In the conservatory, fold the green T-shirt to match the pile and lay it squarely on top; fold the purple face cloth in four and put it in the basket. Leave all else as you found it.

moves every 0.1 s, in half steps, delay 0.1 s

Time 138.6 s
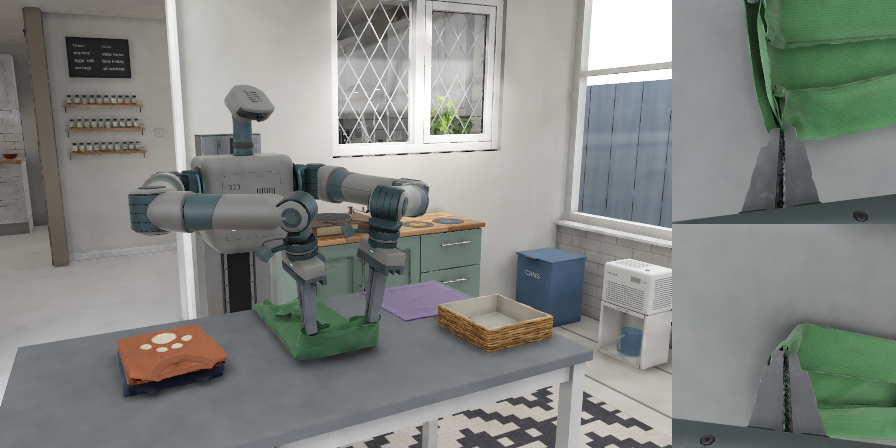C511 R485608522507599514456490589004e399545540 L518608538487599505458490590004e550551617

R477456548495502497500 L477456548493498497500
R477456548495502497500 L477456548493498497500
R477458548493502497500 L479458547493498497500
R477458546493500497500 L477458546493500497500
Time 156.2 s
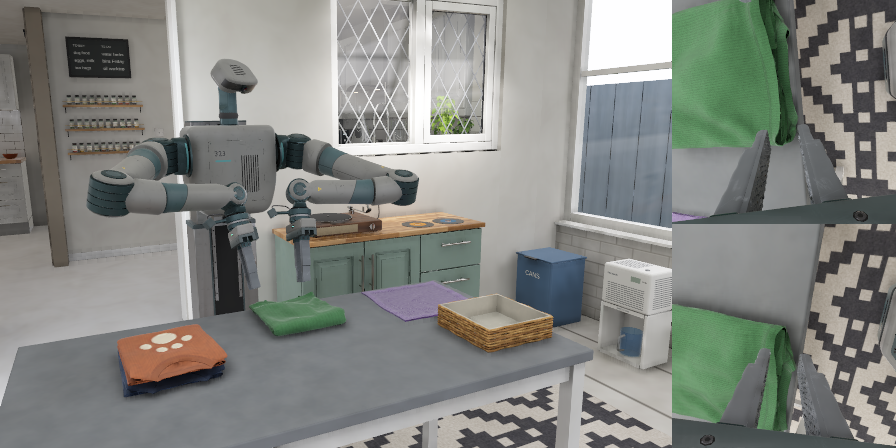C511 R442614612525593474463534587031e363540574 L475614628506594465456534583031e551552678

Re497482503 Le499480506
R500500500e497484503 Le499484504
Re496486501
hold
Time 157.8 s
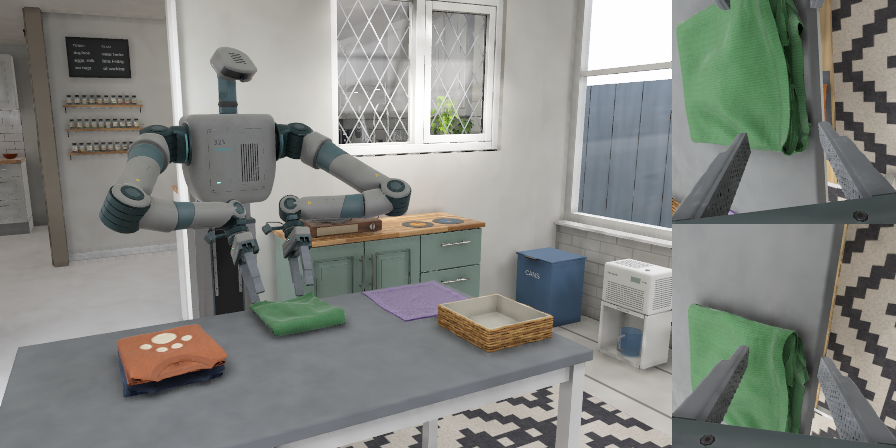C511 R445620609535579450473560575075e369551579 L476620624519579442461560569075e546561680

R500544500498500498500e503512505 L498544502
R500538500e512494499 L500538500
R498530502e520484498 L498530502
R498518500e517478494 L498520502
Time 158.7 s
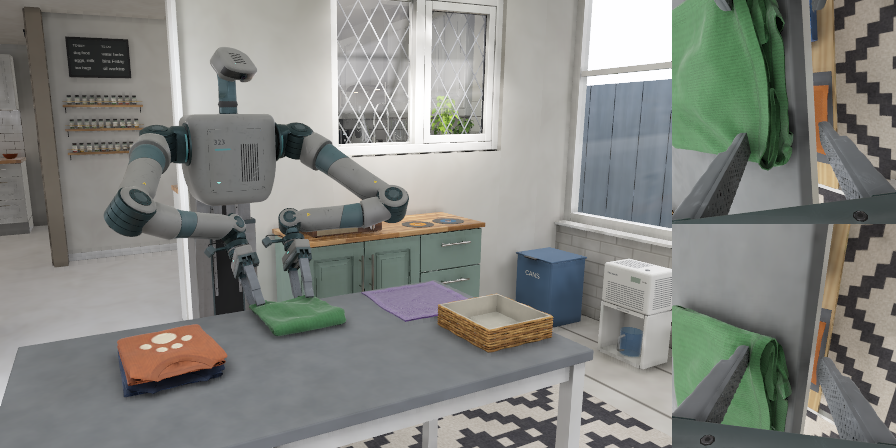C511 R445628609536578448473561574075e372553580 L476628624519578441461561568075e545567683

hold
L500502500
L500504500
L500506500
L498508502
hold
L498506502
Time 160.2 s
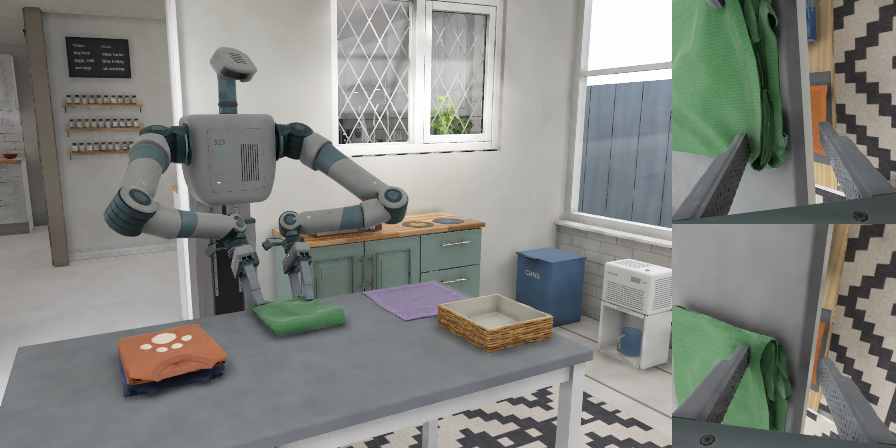C511 R445628609536578448473561574075e372553580 L476631624519578441461562568075e544568684

L498508500e501492494
L498508500
hold
L500508502
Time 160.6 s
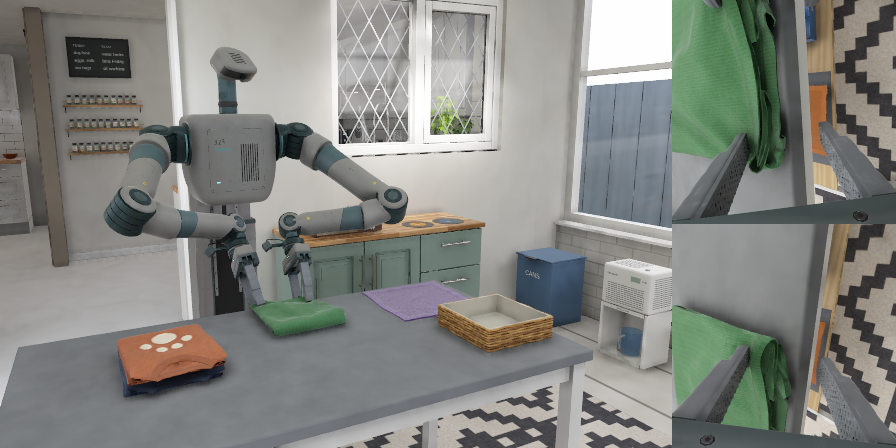C511 R445628609536578448473561574075e372553580 L476632624519578440461562568075e544568684

L500508502
hold
L498502502500500500500
hold
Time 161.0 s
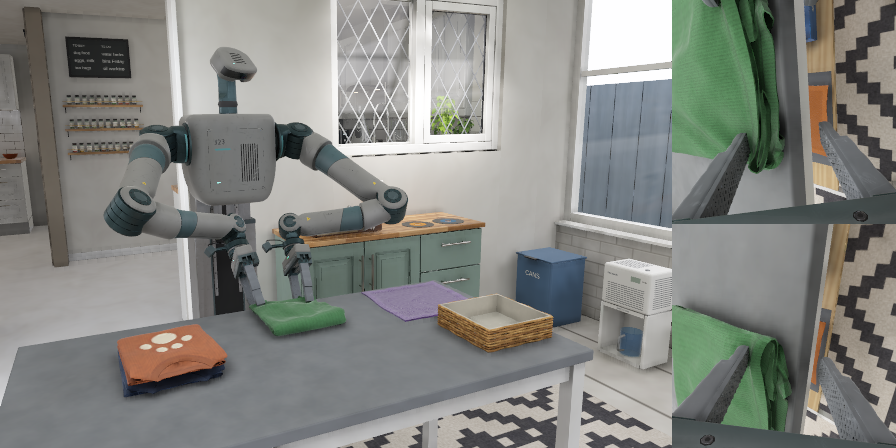C511 R445628609536578448473561574075e372553580 L476632624519578440461562568075e544568684

hold
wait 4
Re505488497
R498504500e511480496 L498502502502500500500
R498506502e513480495
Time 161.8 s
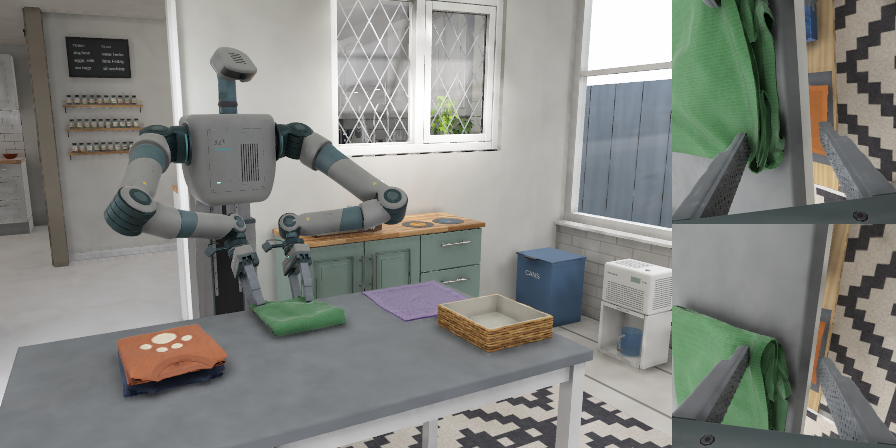C511 R445628609536578448474561574075e372553580 L476632624519577440461562568075e544568684

R498508502e513480495
R500508502e511484496
R500508500e509484496
Re509484496
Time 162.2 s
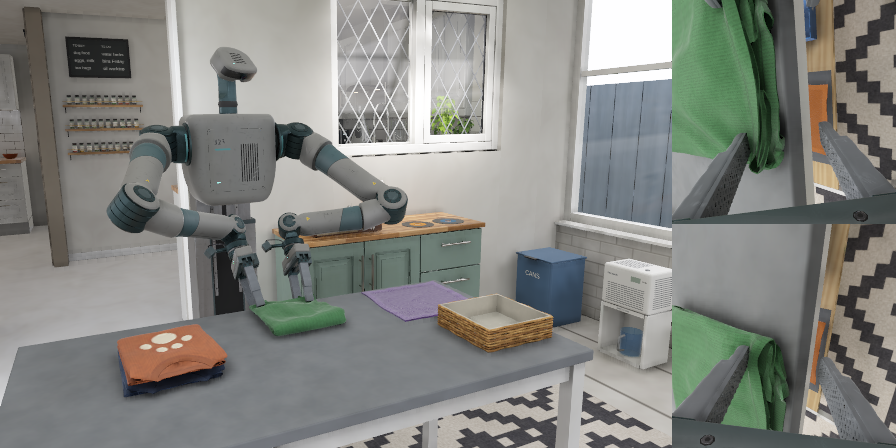C511 R445629609536578448473561574075e374551579 L476632624520578440461562568075e544568684

R498506500
R498506502e509484496
R498508502e512484497
Re512482497
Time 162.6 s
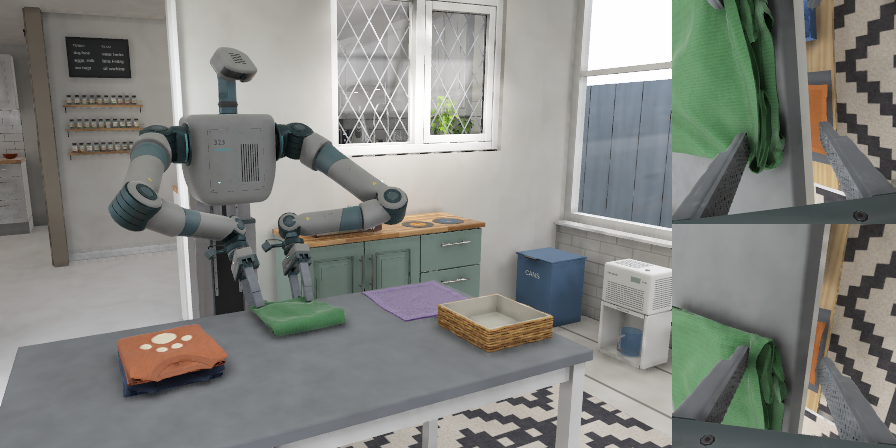C511 R445630609536578448474561574075e375550579 L476632624520578440461562568075e544568683

R500508500
Re507484496
R498508500
R498508502e512486497
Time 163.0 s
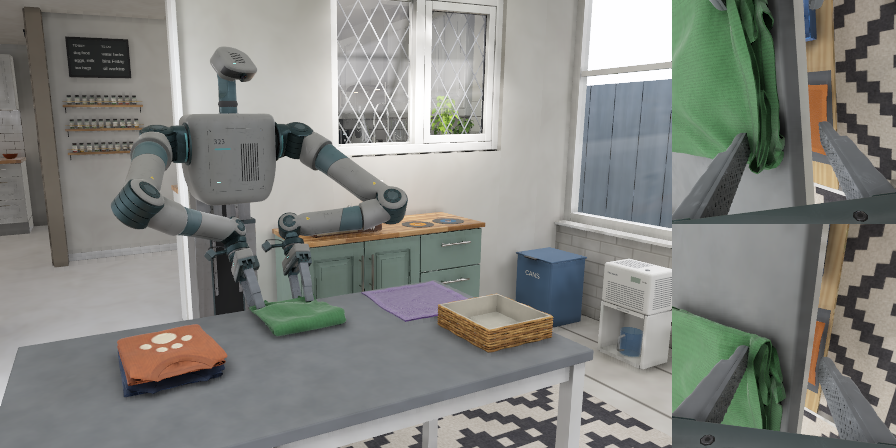C511 R445631609536578448474561574075e377548579 L476632624520578440461562568075e544568684

R498508502e512484497
Re514482497
R498506500
R498508502e510486498
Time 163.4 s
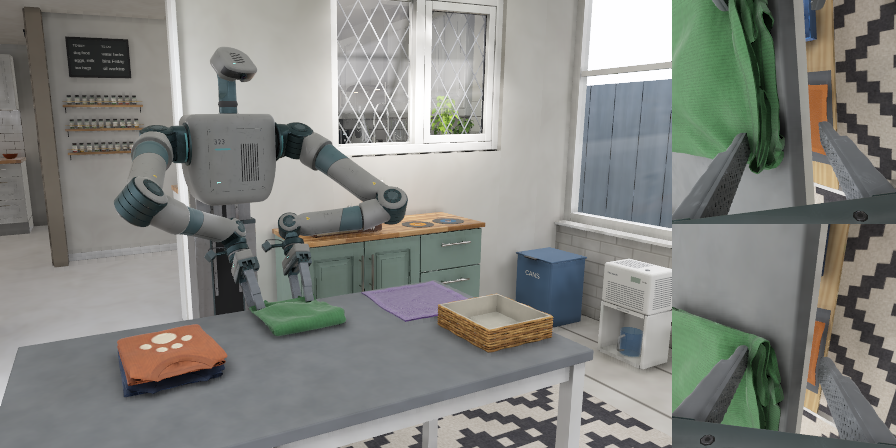C511 R445632609536578448474562574076e379547579 L476632624520578440461562568075e544568684

R498510502e510486498
Re510484498
R498500500e493494497 L498502500500500500500
hold
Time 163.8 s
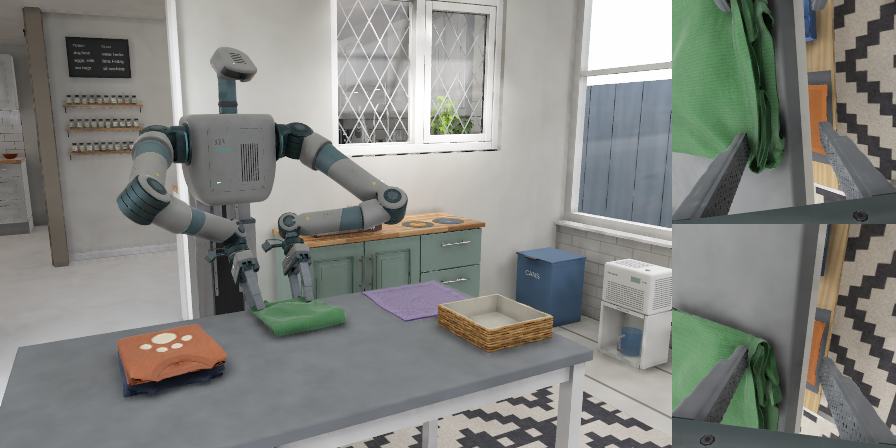C511 R445632609536577448474562574076e381546579 L476632624520578440461562568075e544568683

hold
R498502502
hold
L500502502
R498502502500500500495 L498502502500500500496
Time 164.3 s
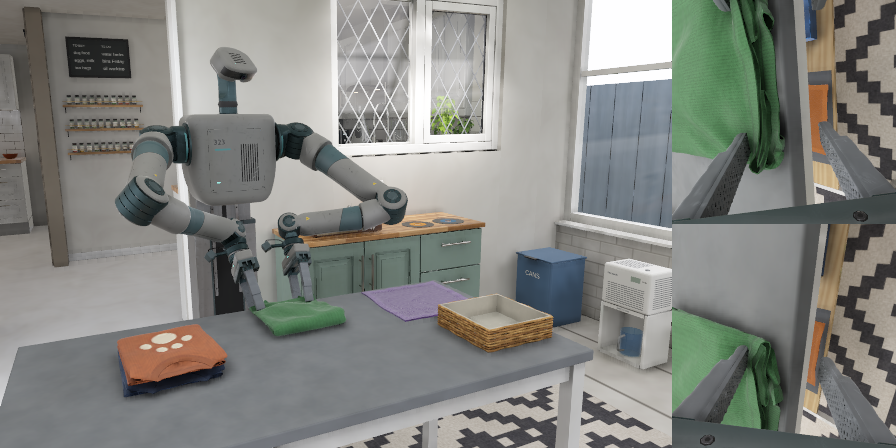C511 R445632609536578448474562574076e380546579 L476632624520578440461562568075e544568683

R497502505 L497500505
R496500509500500500495 L496500509500500500494
R494500509 L496500511
R494500511502500502495 L496500511502500500495
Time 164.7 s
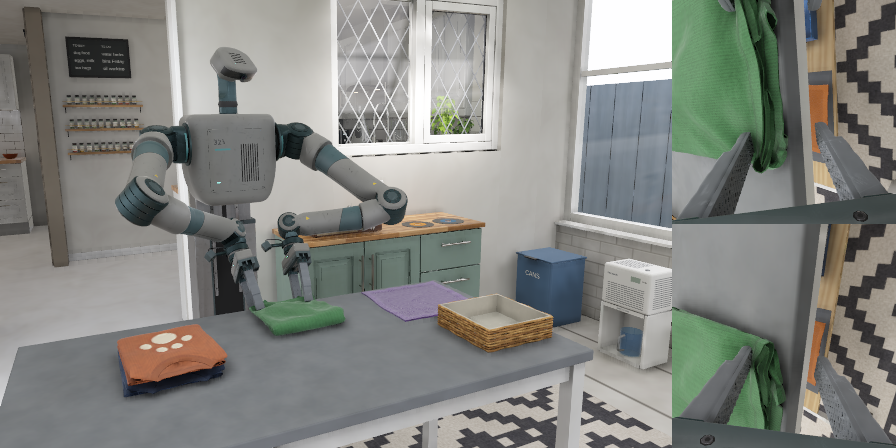C511 R444631609536577448474562574068e380547579 L476631624520577440461563568067e544568683

R494500509 L496498511
R494500511502500502494 L494500511502500500495
R494500511 L494500511
R494502511500500500495 L494500511500500502495
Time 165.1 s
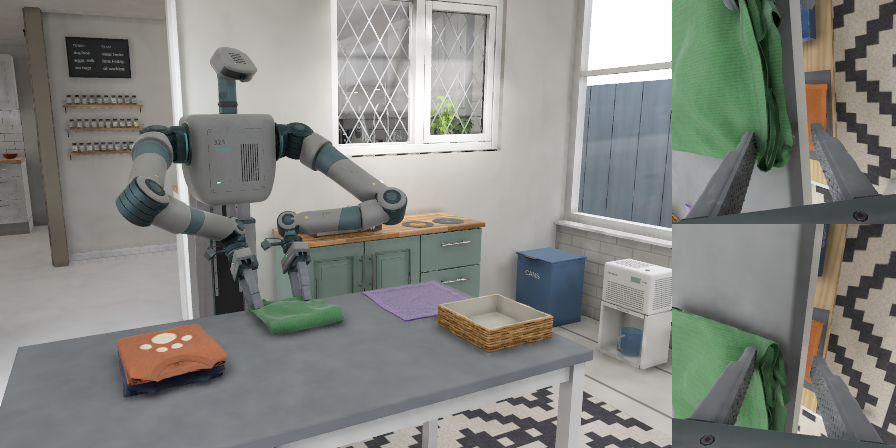C511 R444631611536578448474562574058e380547579 L475631626520578440461562568058e543568683

R494500511 L496498511
R492502512500500500495e506494499 L496500511500500500495
R494500511 L496500511
R494500511502500502495 L496500511500500500495
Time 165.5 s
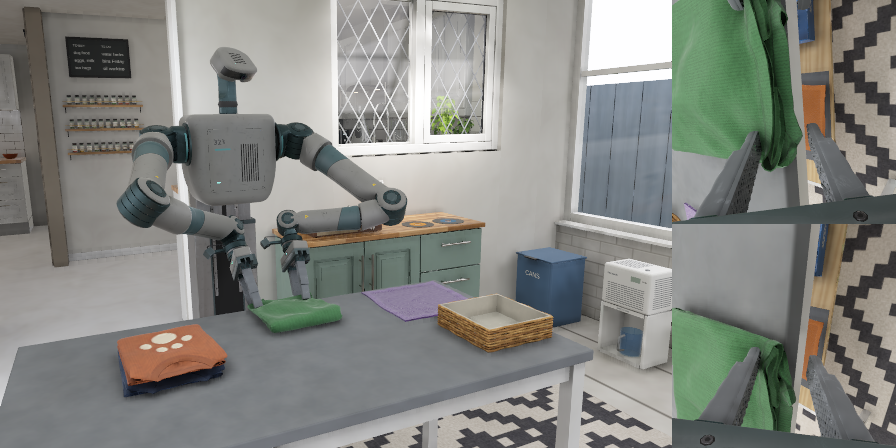C511 R443630612536577448474562574050e381548579 L474630627519578440461562568050e543569684

R494500511 L494498509
R494500511502500502494 L494500511502500500492
R494500511 L494500511
R494502509 L496502511
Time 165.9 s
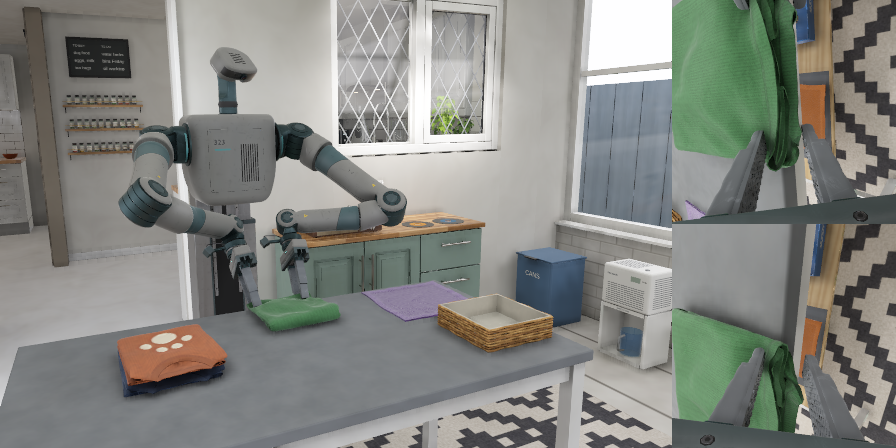C511 R442629614536578448474562574041e382547579 L474629629520577440461563568038e543570684

L497502507
R497502505500500500500 L497502503500500502500
L498502502
L498502502500500502503
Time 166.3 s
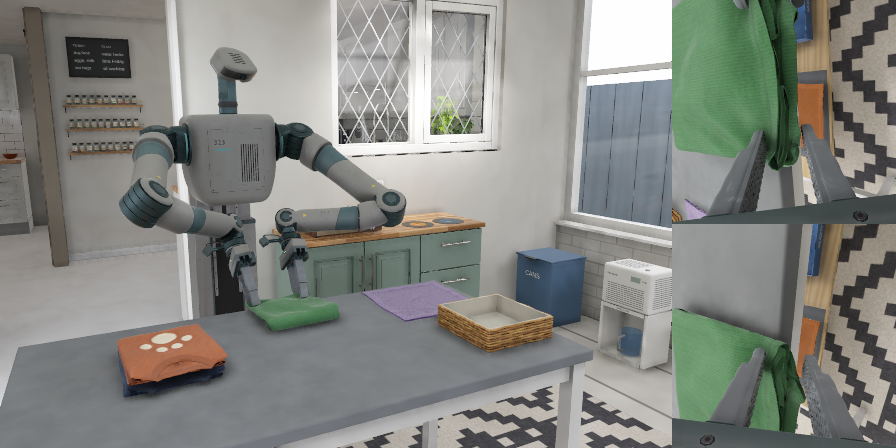C511 R442629615536578448473562574040e382548580 L473629630520578440462562568038e543570684

hold
hold
R498504500 L500502500500500500497
hold
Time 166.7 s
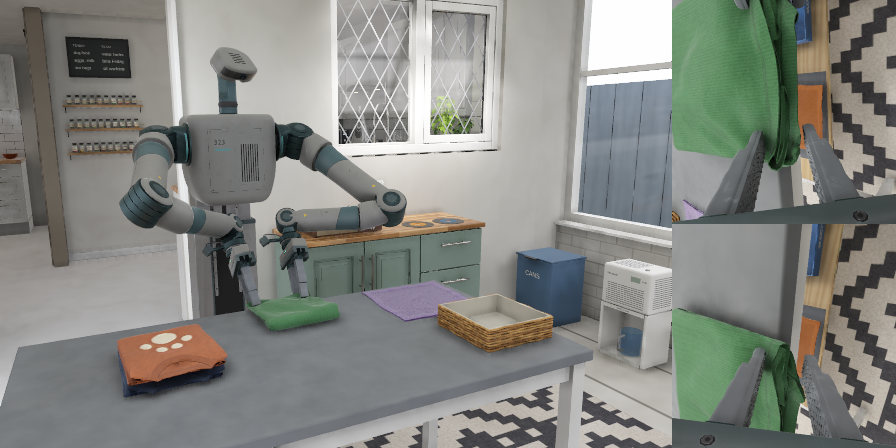C511 R442629615536578448474562574040e382548580 L473629630519578440461562568041e543570684

hold
hold
hold
R500502500500500500492 L500502500500500500495
R500500498500500500490 L502500498500500500490
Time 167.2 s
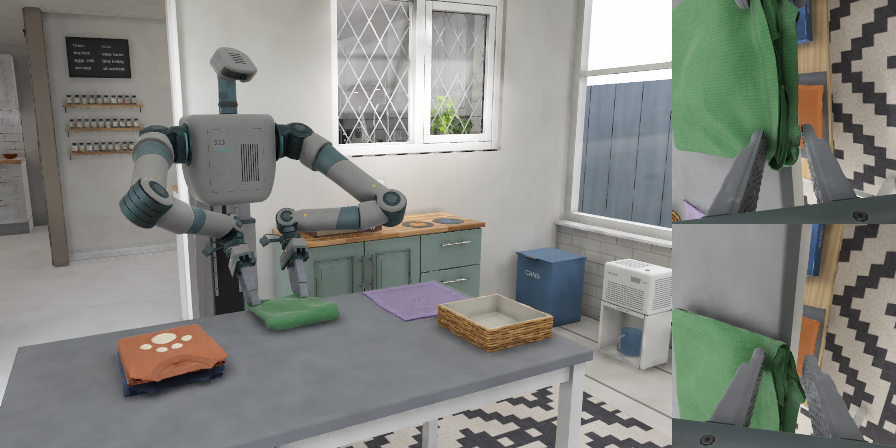C511 R442629615536578448474562574040e382548580 L473629630519578440461562568035e543570684

R501498496 L501500496
R499500496502500502490 L501500496502500500493
R501500496502500502490 L501500496
R501502496502500502495 L501500496502500500494
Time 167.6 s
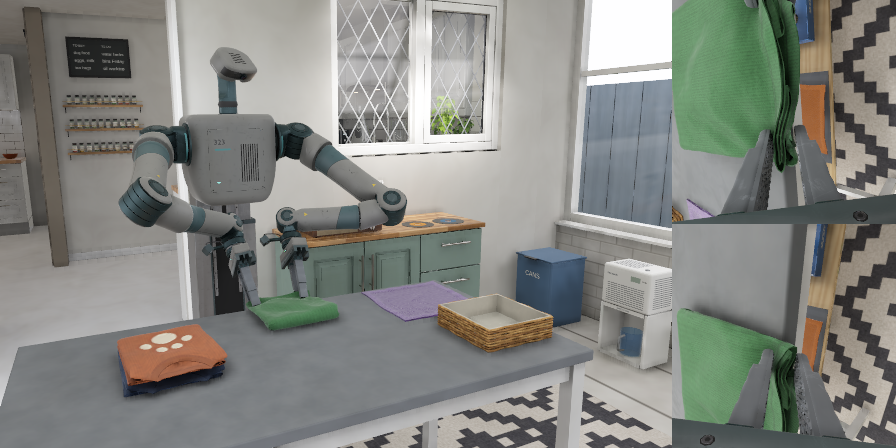C511 R442628614536577448474562574023e382547579 L474628629519577440461562568024e543569684

R501500496 L501500496
R501500496500500500492 L501500496500500500492
R501500494 L503500495
R501502494500500500493e499482494 L503502495500500502493
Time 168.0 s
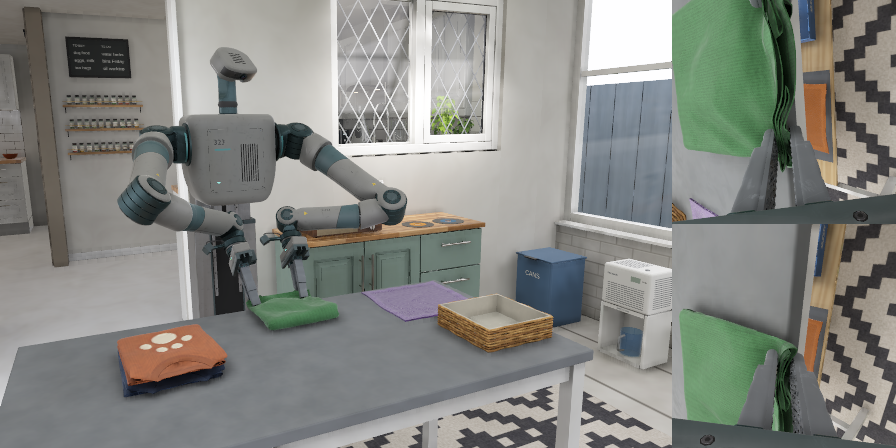C511 R442627613536578448474562574014e381546579 L474627628520577440462563568014e543569684

R501500494502500500493 L503500495502500502493
R501502496502500502495 L501502496502500502495
R501504496502500502495 L502504498502500500495
hold
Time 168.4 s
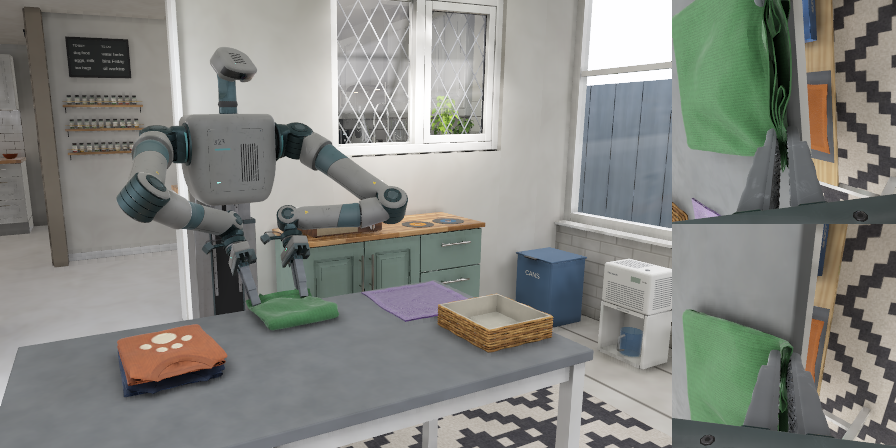C511 R442627612536578448474562574008e381544578 L475626627520577440461563568009e544568684

hold
hold
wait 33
R500496498 L500496500502500502500
R501484496502500502500 L502486498505500503500
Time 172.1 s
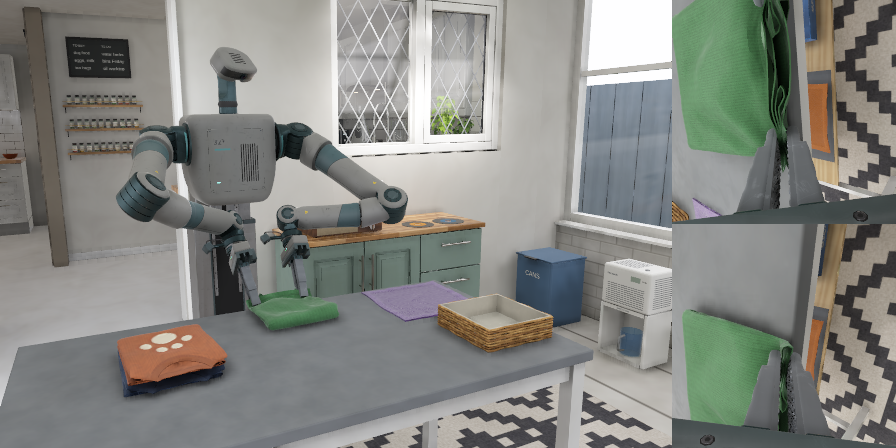C511 R443626612536578449474561574008e381544578 L475626627520577440462563568008e544567683

R503466493503500503500 L503470495507498505500e513464485
R504452491505500505500 L502456491508498507500e514452481
R506440489508498507500 L504442489509500506500
R505434487511498506500 L505434487512500508500
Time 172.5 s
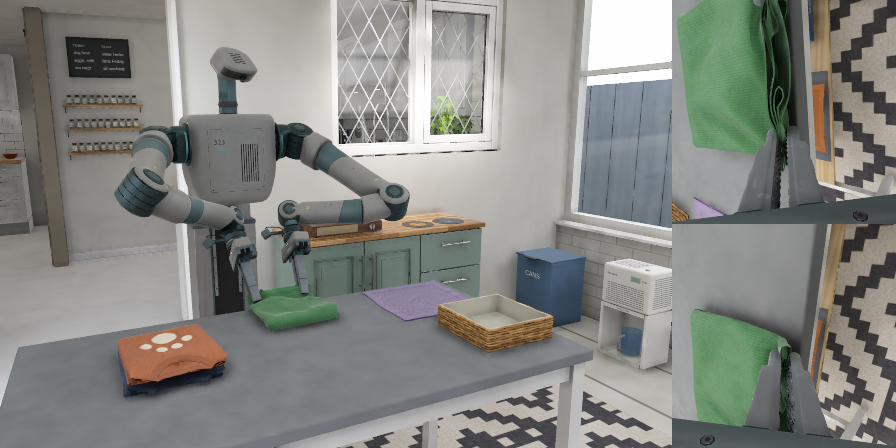C511 R443622611535579450472560575008e380539577 L475622627518580442460559570008e545564682

R508430482514498507500e472400482 L508430482514502507500
R510430479516498507500e466398485 L510430479516502507500
R511430475516498507500e465396487 L509430476516502507500
R511432475516498507500e459400492 L511430473516502507500e512442487
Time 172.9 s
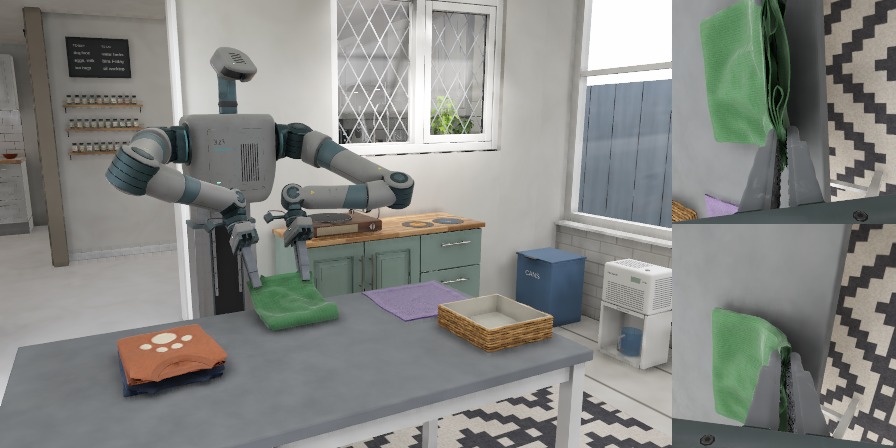C511 R444611608532584456469553579008e377525574 L477611624514584448458552574008e549553679

R512430471516498507500e458404497 L513430473516502507500e516422486
R514432470516498507500e459410501 L513432473516502507500e516422488
R514432470516498507500e460414502 L514432470516502507500e518416488
R514432470516498507500e462418506 L514434468516502509500
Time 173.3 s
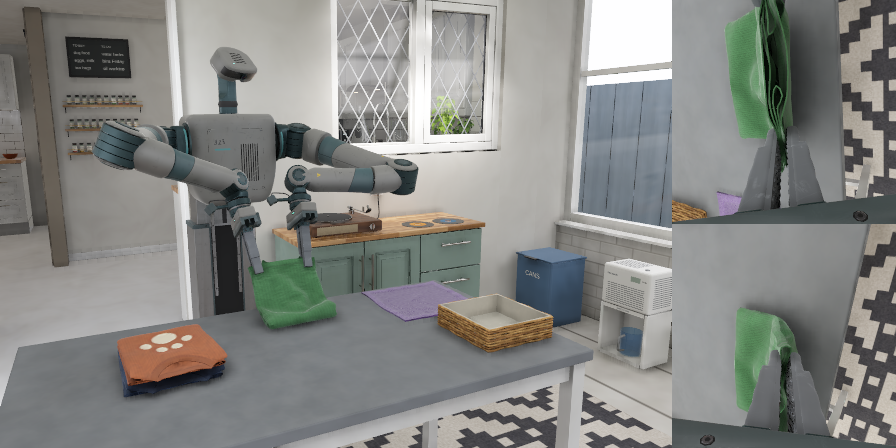C511 R447599603529589464466544583008e370510573 L479599619510589456457544579008e551542676

R516434468518498508500 L515434466518502508500
R517434466520498508500 L515434466519502510500
R518434468522496510500 L515434466521502510500
R514434468521496510500 L514434470521502510500
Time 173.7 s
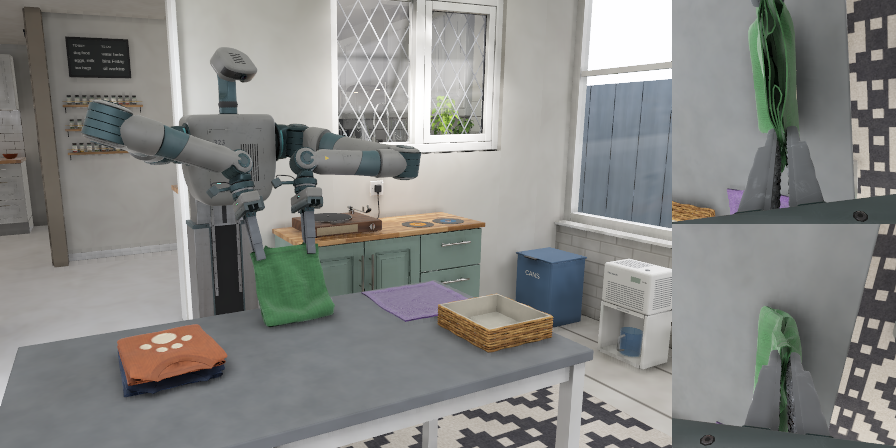C511 R449588598525593474463534587008e365498574 L481588613506594466456533583008e553531675

R511432477520498508500 L510432478519502510500
R505430487518498508500 L505430487516502509500
R503426495516498507500e488454511 L503426493516502507500
R500426500513498505500 L500424498513502505500
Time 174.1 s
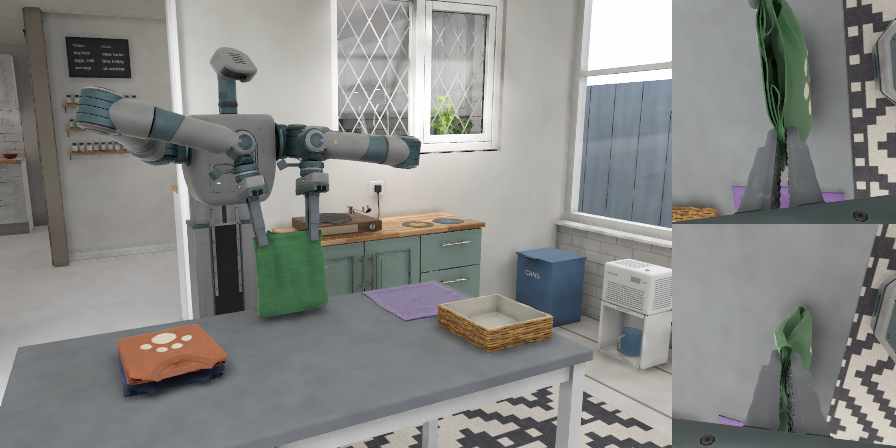C511 R451577593520597485461522589008e361491576 L483577609500597476455521587008e552523673

R500428502511498506500 L500426502511502506500
R498434502511498506500 L498434502511502506500
R498444502 L499446504509500504500
R499458504507500503500 L498458502507500503500
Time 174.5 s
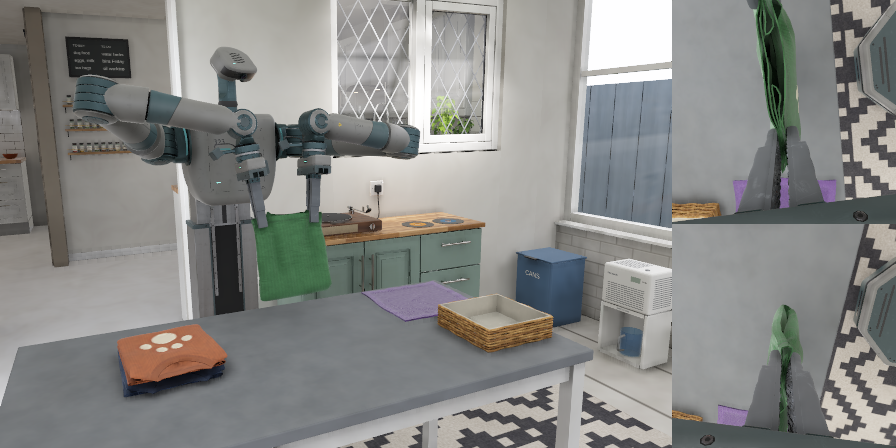C511 R452565593517598493459514590008e359485577 L484565609496599484456513589008e551515672

R498474502 L498474502
R499488504502500502500
L498496502
hold
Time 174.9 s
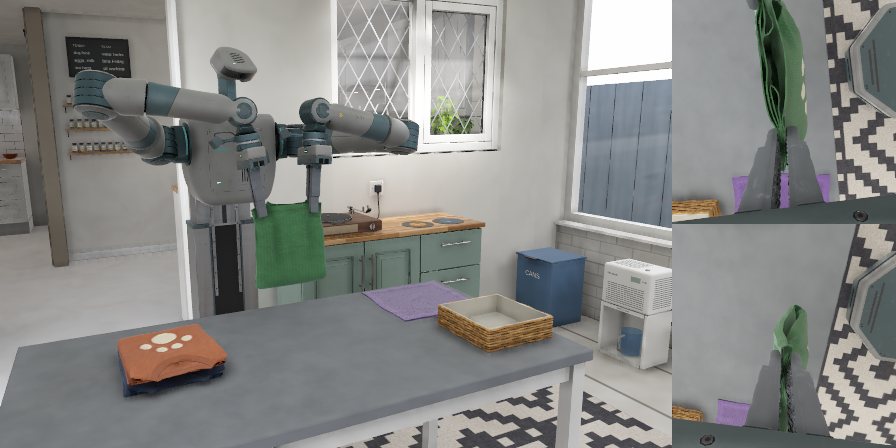C511 R452559593516599496459511590008e359482578 L483559609495599486456510589008e551512671

hold
hold
hold
hold
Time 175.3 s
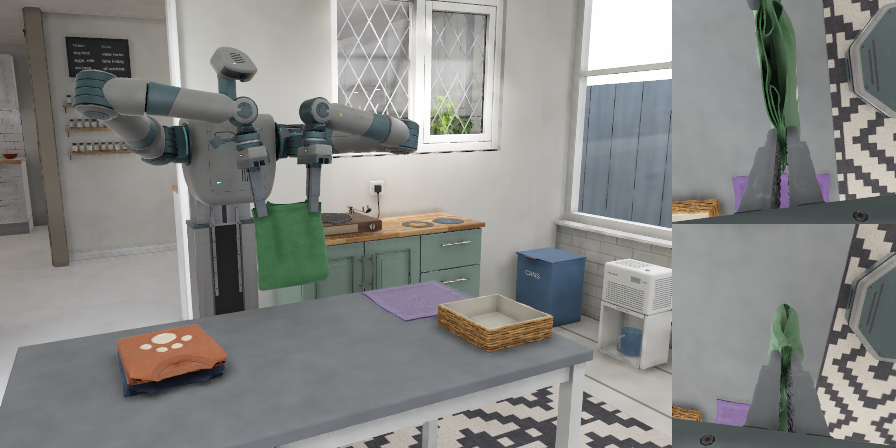C511 R452559593515599496458510590008e359482578 L484559609495599486456510589008e551512671

hold
hold
hold
hold
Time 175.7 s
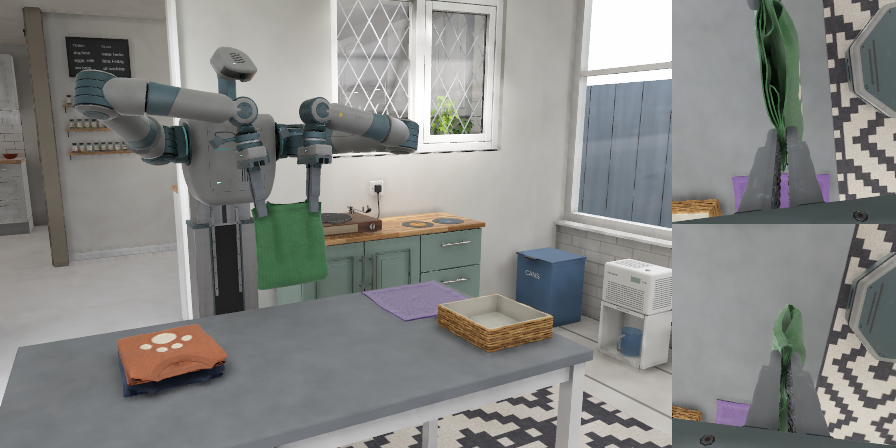C511 R452559593515599496458510590008e359482578 L483559609495599486456510589008e550512671

hold
hold
hold
hold
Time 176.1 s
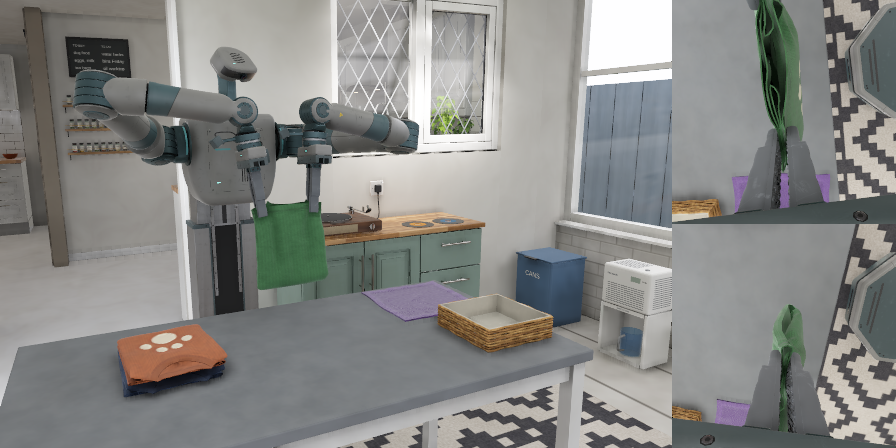C511 R452559593515599496458510590008e359482578 L484559609495599486456510589008e551512671

hold
hold
hold
hold
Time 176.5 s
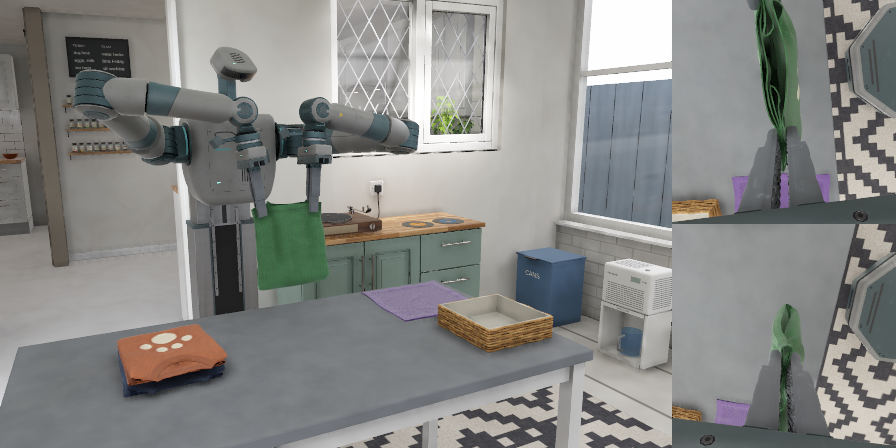C511 R452559593515599496458510590008e359482578 L484559609495599486456510589008e551512671

B501498500
B503491500
B507480501
R493502497 B510469501
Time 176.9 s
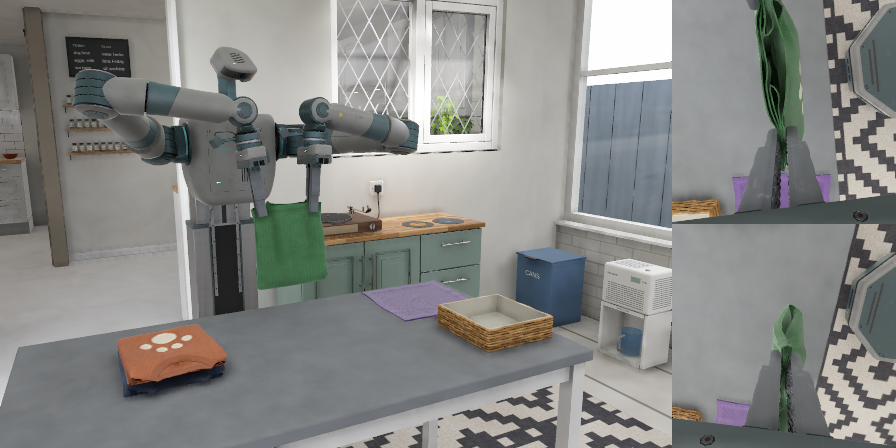C511 R451559593515599495458511590008e358482577 L483559608495599486456510589008e550512670

B514459502
B516451502
B519445502
B520441502
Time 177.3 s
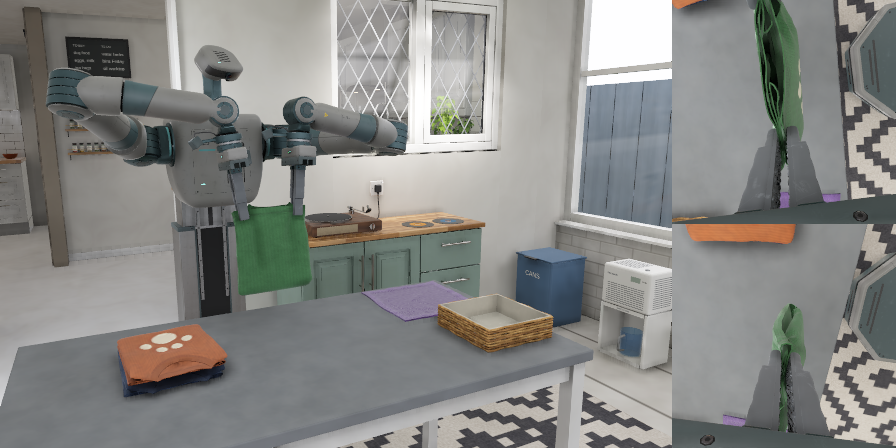C511 R439559580515599496458510590008e347482564 L471559596495599486455510589008e538512658

B522437502
B522435502
B522435502
B521438502
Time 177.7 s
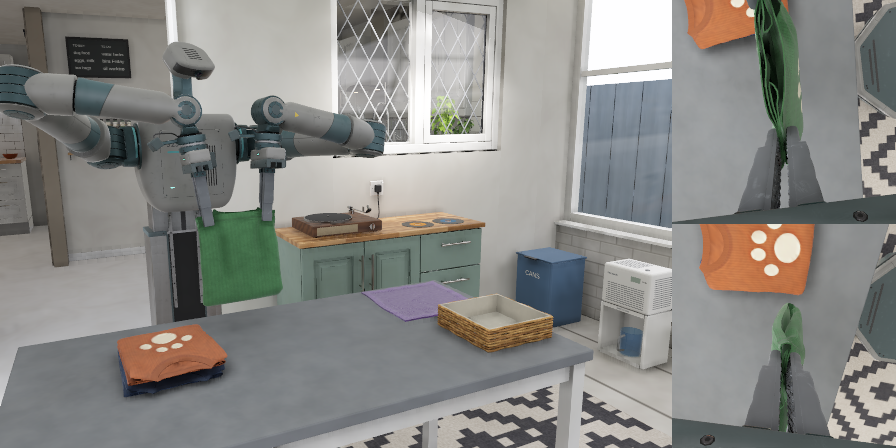C511 R421559560515599496457510590008e329482544 L453559576495599486455510589008e519512639

B520442502
B518447502
B516454502
B513463501
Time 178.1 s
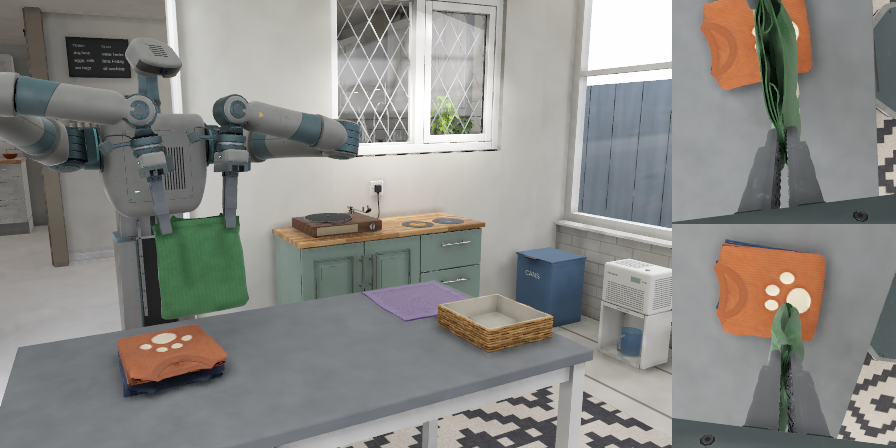C511 R403559541516599496457510590008e312482524 L435559557495599486454510588008e502512620

B509472501
B506482501
hold
hold
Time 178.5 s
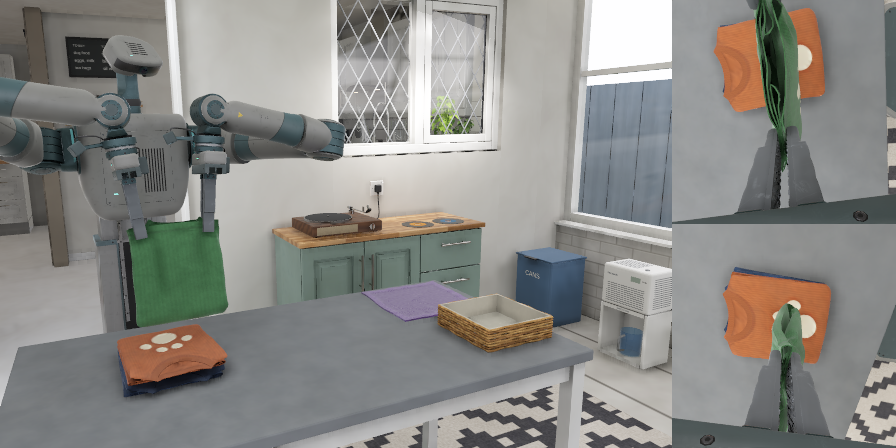C511 R395559531516599496457510589008e303482514 L426559547496599487454510588008e493512611

hold
B500499500
hold
hold
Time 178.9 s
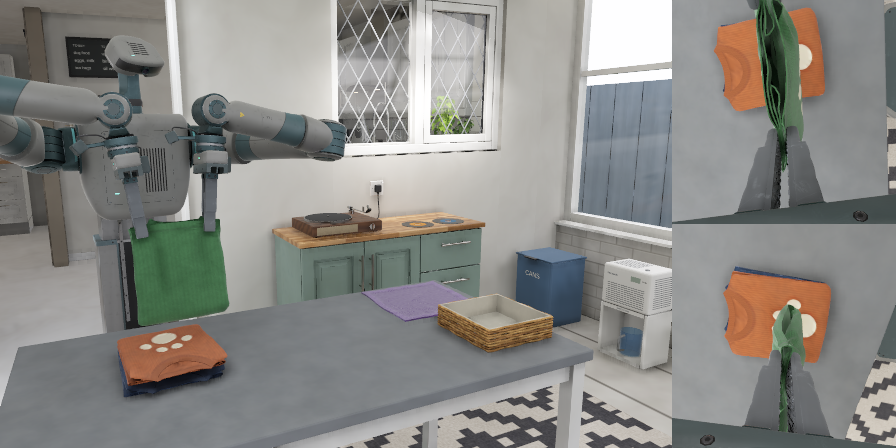C511 R396559532515599496456511589008e303482514 L427559548495599486454510588008e493512611

hold
hold
hold
hold
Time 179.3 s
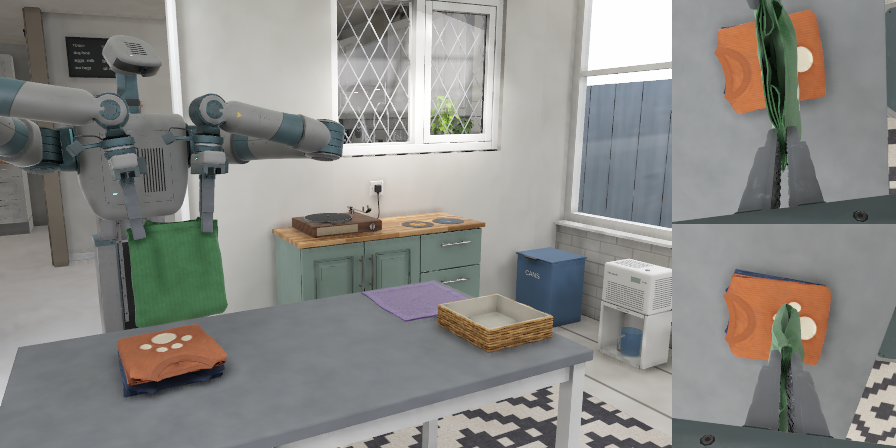C511 R395559531515599496457510590008e303482514 L426559547495599486454510588008e492512610

hold
hold
hold
hold
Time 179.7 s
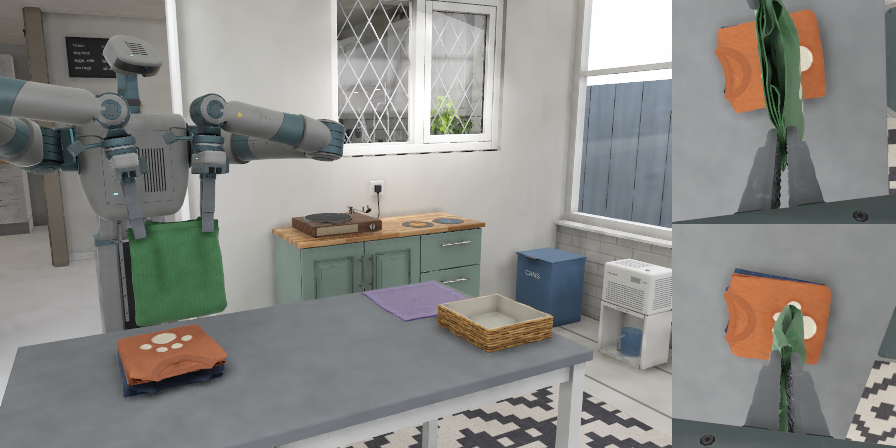C511 R395559531515599496457510589008e303482514 L427559547495599486454510588008e492512611

hold
hold
hold
R491500504 L491500506
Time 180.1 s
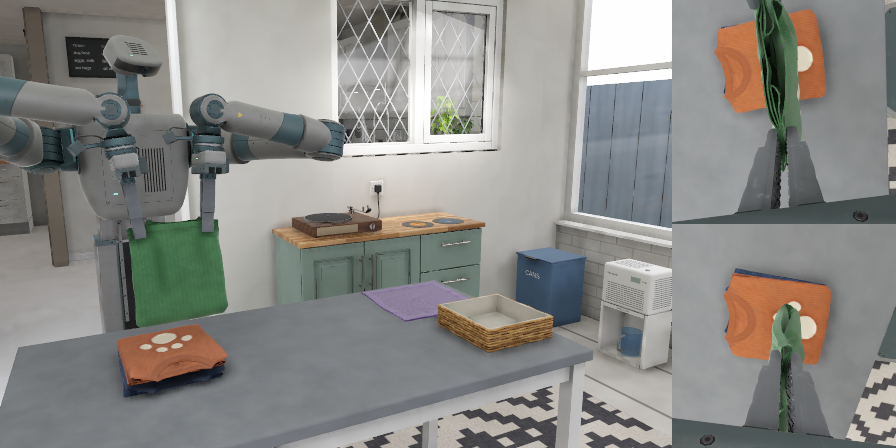C511 R395559531515599496457510589008e303482514 L427559547495599486454510588008e492512611

R483502508 L483502508
R471502510502498502500 L470502513502498502500
R464504514 L463504516
R458506515504496501500 L455506520504498501500
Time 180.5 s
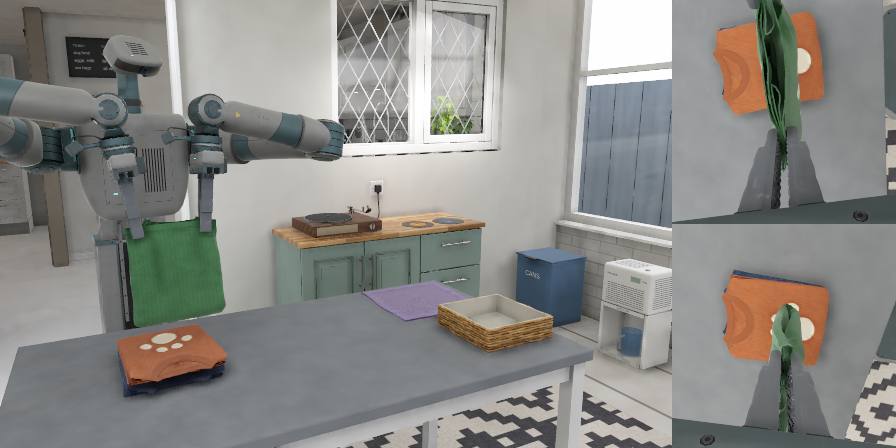C511 R393559532515599496456510589008e301482514 L425559548495599486454510588008e492512610

R457510517504496501500 L454510522
R459512519504496501500 L456512524504498501500
R461514520503496503500 L460514525503498503500
R468516521503496503500 L466516524503498503500
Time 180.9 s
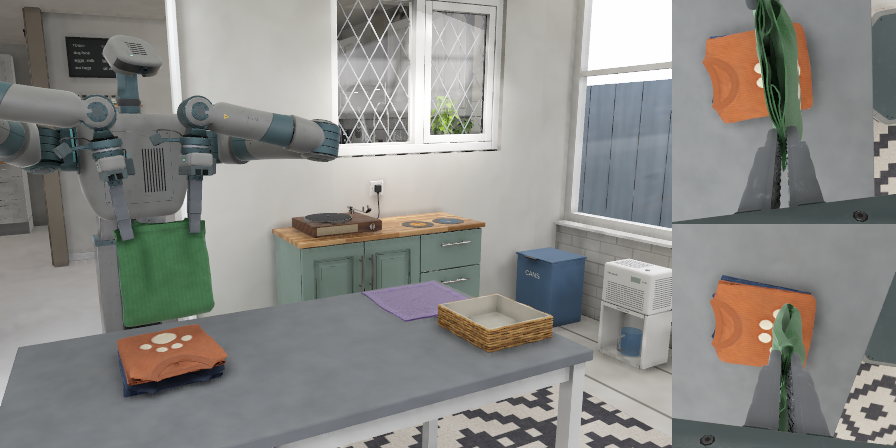C511 R386560534515599499454508589008e295484514 L417560551495599488453508588008e489512606

R472518522505496503500 L472518524503498503500
R478520521505496503500 L478520523505498503500
R480524523507498503500 L480524523507498503500
R484528522507498505500 L484528522507500505500
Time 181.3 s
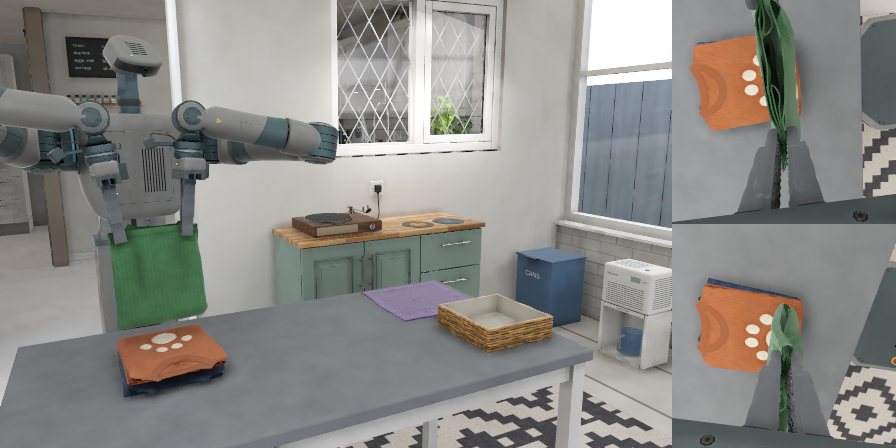C511 R381563537513599501452506588008e292486513 L412563555493599490451506587008e488514605

R488532519507498505500 L488532521507500505500
R493530516e505510497 L492530518
R495526513505500503500e508506498 L495526513505500503500
hold
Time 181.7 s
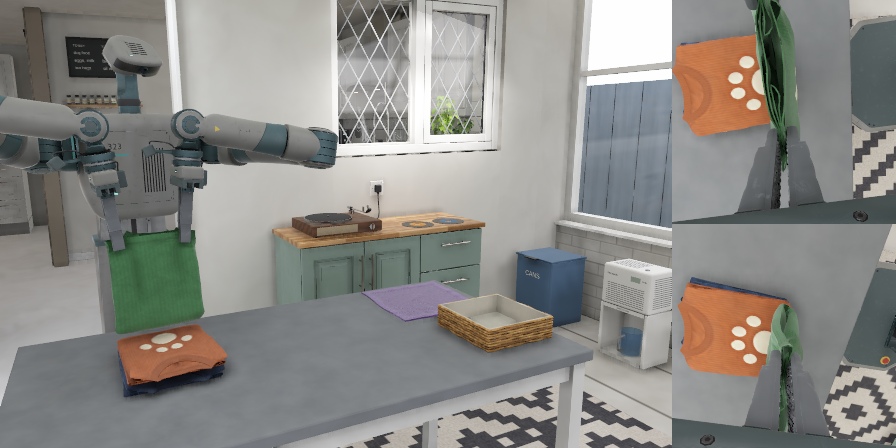C511 R379567540511599505451501587008e292488512 L410567558491599493451501587008e488517604

R497508507 L499508504
hold
hold
hold
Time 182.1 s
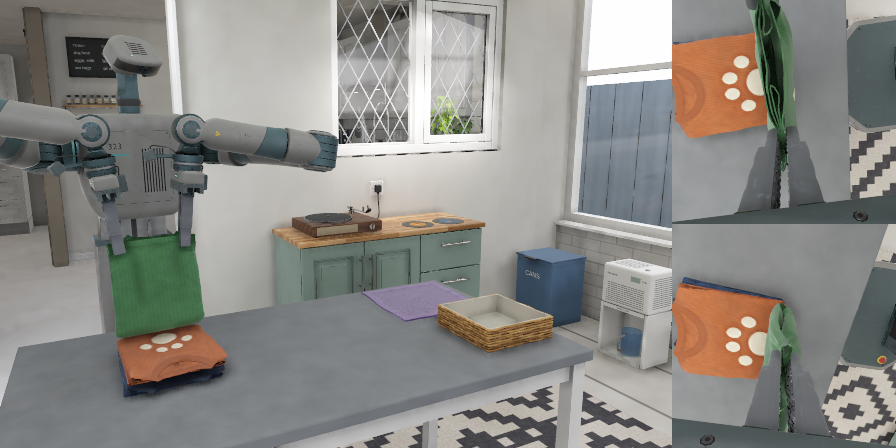C511 R379569541510599506452500588008e292489512 L410569558490599495451500587008e488519605

hold
hold
R500500502
R502500502 L501502504
hold
hold
L500500502
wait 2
R500508500500498500500 L500506500502500500500
R500516498502498502500 L500514498
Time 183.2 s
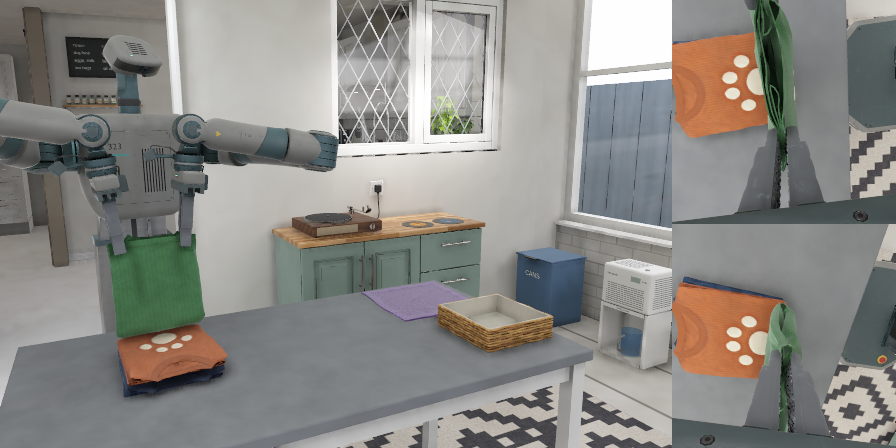C511 R379569541510599506452500588008e292489512 L410569558490599495451500587008e488519605

R499524494505498503500 L501524494504500501500
R500530490507498503500 L501528487507500503500
R505530485509498504500 L506530482509502504500
R510530478509498506500 L509528476511502506500
